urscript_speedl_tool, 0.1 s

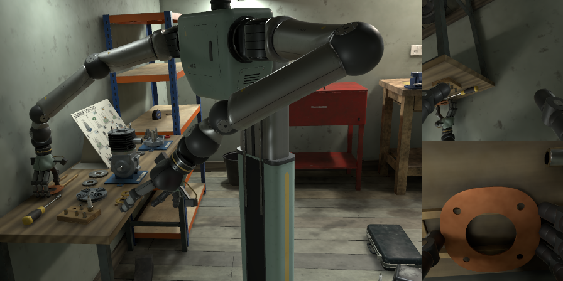R -681 576 1466, 0 100 -1, -13 -1 -99, 93, tips 0 -58 145, 23 51 147, 0 53 146, -23 51 146. L -187 393 869, -68 71 20, -53 -28 -80, 85, tips 0 52 145, 23 -103 129, 0 -51 147, -23 -102 129. Base. Camera 596, -1 27 96, 100 5 0

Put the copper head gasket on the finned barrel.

speedl(in_tool([-0.002, 0.002, -0.011, 0.00, 0.00, 0.00]), a=5) # right
rq_move(96) # right
set_thumb([0.000, 0.000, 0.000]) # right
set_index([0.000, 0.000, 0.000]) # right
set_middle([0.000, 0.000, 0.000]) # right
set_ring([0.000, 0.000, 0.000]) # right
speedl(in_tool([0.000, 0.000, 0.000, 0.00, 0.00, 0.00]), a=5) # left
rq_move(82) # left
set_thumb([0.000, 0.000, 0.000]) # left
set_index([0.000, 0.000, 0.000]) # left
set_middle([0.000, 0.000, 0.000]) # left
set_ring([0.000, 0.000, 0.000]) # left
set_base([0.000, 0.000, 0.00])
